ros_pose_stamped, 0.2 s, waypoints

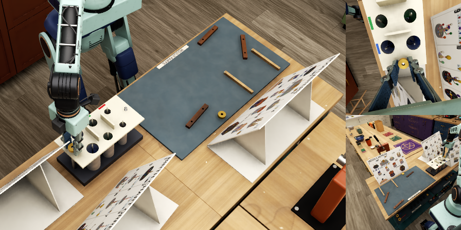R 501 -389 143, 0 0 -100, 97 24 0, 27. Base. Camera 1296 -801 1539, -41 42 -81, 62 78 9
pose: {position: {x: 0.5010, y: -0.3885, z: 0.1427}, orientation: {x: -0.615, y: -0.788, z: -0.001, w: 0.000}}
gripper: {position: 0.0265}
base: {forward: 0.0000, left: 0.0000, turn_left: 0.000}

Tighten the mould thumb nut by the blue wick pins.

pose: {position: {x: 0.5012, y: -0.3884, z: 0.1433}, orientation: {x: -0.614, y: -0.789, z: -0.001, w: 0.000}}
gripper: {position: 0.0204}
base: {forward: 0.0002, left: 0.0004, turn_left: 0.000}
